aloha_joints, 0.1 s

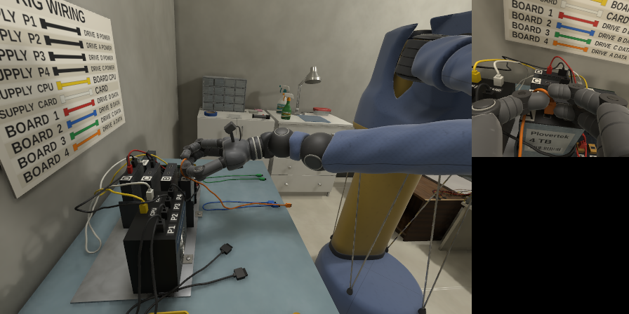R joints 82 9 117 122 -16 -41 6, 283 -990 983, -2 -96 -26, -99 -2 14, 1, tips 0 -13 157, 15 6 158, -15 16 159. Torso joints 684. Base. Camera 787 -902 1231, -91 9 -41, 7 100 7
[1.439, 0.162, 2.041, 2.131, -0.271, -0.719, 0.097, 0.01, 0.000, -0.013, 0.157, 0.015, 0.006, 0.158, -0.015, 0.016, 0.159, 0.684, 0.000, 0.000, 0.000]

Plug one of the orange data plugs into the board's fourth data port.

[1.439, 0.161, 2.041, 2.132, -0.270, -0.719, 0.097, 0.00, 0.000, -0.006, 0.154, 0.015, 0.002, 0.156, -0.015, 0.009, 0.157, 0.684, 0.000, 0.000, 0.000]
